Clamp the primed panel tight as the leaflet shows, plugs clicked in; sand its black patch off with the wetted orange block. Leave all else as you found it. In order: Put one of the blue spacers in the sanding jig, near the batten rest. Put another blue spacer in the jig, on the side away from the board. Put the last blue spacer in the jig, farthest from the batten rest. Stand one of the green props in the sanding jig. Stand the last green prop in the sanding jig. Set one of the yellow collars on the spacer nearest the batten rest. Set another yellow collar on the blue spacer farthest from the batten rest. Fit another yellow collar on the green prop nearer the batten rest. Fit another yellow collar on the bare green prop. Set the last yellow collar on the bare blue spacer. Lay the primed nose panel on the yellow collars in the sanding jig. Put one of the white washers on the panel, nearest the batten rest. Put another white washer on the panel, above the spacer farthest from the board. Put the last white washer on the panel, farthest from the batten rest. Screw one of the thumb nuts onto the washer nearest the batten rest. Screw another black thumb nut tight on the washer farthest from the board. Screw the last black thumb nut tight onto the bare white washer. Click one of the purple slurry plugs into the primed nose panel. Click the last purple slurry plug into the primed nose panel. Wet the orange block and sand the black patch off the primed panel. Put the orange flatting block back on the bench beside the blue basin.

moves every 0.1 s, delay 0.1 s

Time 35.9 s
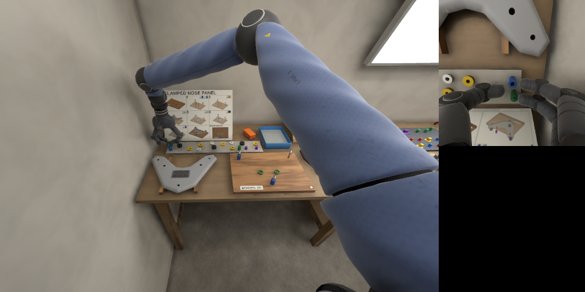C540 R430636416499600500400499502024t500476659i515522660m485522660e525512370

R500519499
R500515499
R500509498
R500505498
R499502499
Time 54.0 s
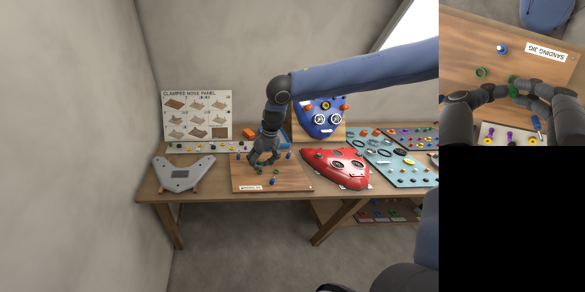C540 R548635374500600499403500476006t500484658i515513660m485512660e643511343

R499509499i500496497m500499500
R500505499
hold
hold
hold
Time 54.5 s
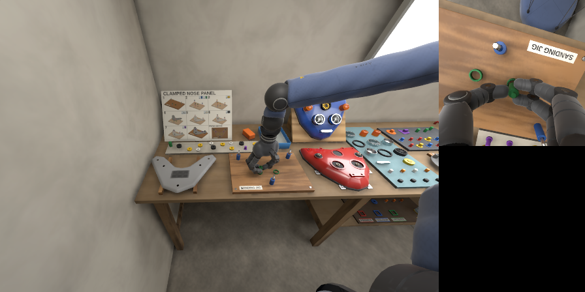C540 R548641374500600499403500476006t500484658i515513659m485512660e643514344

R499500499
R499501499
R499502499500499500500
R499503498
R499504498
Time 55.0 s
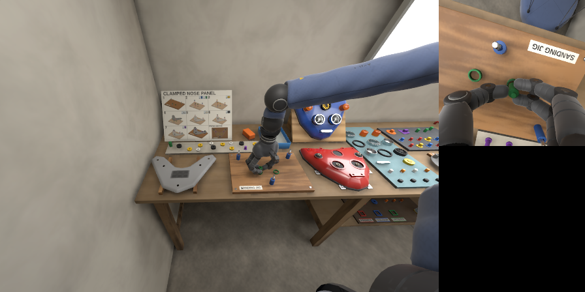C540 R548642375500600499403500476006t500484658i515513659m485512660e643515344

R499505499
R499505499
R499503499
R499497499
hold
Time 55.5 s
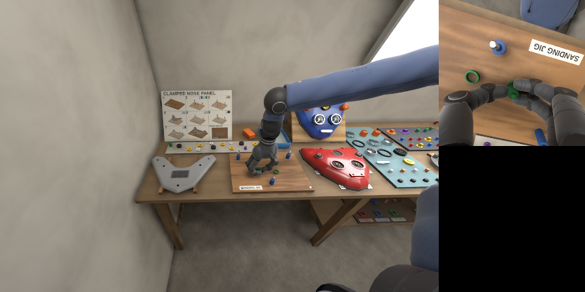C540 R548645374500600499403500476005t500484658i515512658m485512660e642516345

hold
hold
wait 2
R499498499t500501500i500498500
R499497499t500501500i500499500m500499500
R499497499t500499500i500501500m500501500
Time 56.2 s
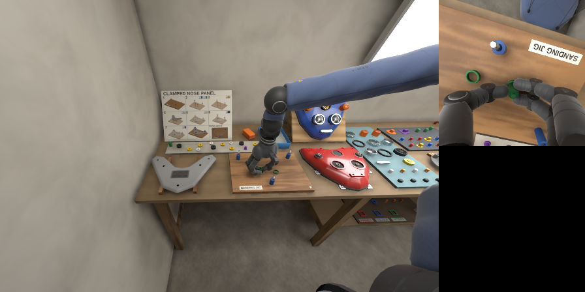C540 R548644374500600499403500476006t500484659i515512659m485512660e643516345

R499496499t500497500i500503500m500503500
R499495499t500496500i500504500m500505500
R499492499t500493500i500508500m500510500
R497485500i500507500
R493477501t500497500
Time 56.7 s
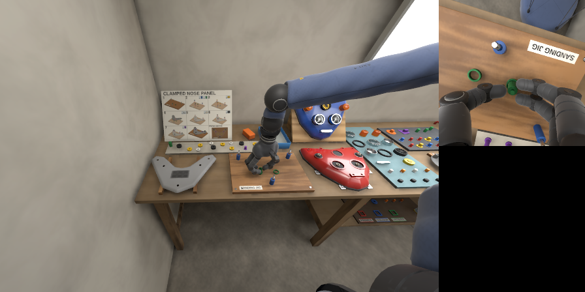C540 R548641374500600499403500476019t500478659i515518659m485519661e643515344

R481473507i500503501
R467473513500499500500e475482513
R457482518500498500500e463483521
R452491520500497500500m500500499e457490526
R451497520500497500500e455496527
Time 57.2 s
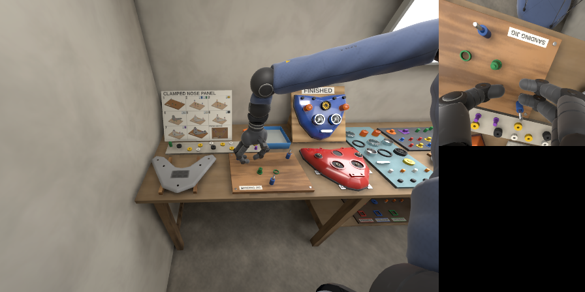C540 R533630381500600499404500474024t500476659i515522660m485523661e632507349

R451499520500497500500e455498525
R450498520501497501500e455500523
R451498520501497501500e455500521
R450498520501497500500e454501520
R450498520501497500500e454503518
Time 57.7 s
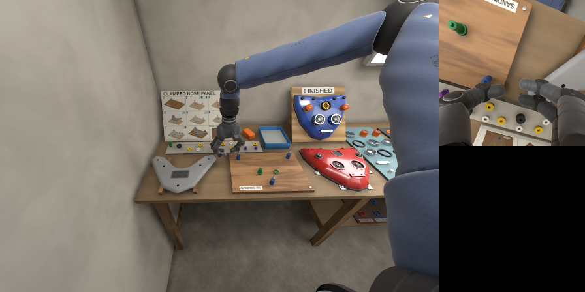C540 R507630392501600499405500468024t500476659i515522660m485523660e605504362

R451499520501496501500e454503515
R451499521501496501500e454503513
R452498520501497501500e453505512
R451498521501497500500e451506511
R451498521501496500500e451506509
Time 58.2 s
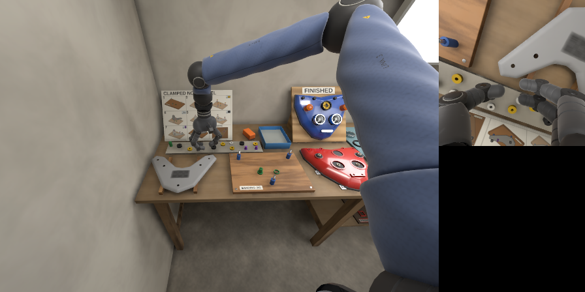C540 R483630402500600499407500463024t500476659i515522660m485523660e579504370

R450499520501496501500e450507507
R450498520501497501500e450507505
R452499520501497500500e449510504
R451498521501497500500e447509501
R451499520e446511499
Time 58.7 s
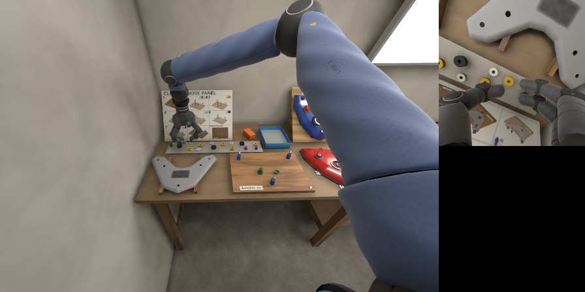C540 R456630414501600499410500457024t500476659i515522660m485523660e551507372

R454500518501498501500e449513498
R460502517e453514497
R468504514501499500500
R475506510
R484508506
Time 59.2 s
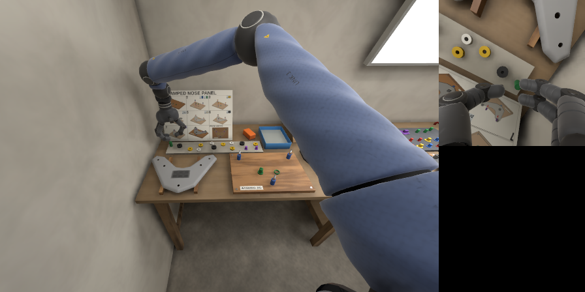C540 R434631423501600498411500454024t500476659i515522660m485523660e525512370

R492508503
R498504500
R500500499
hold
hold
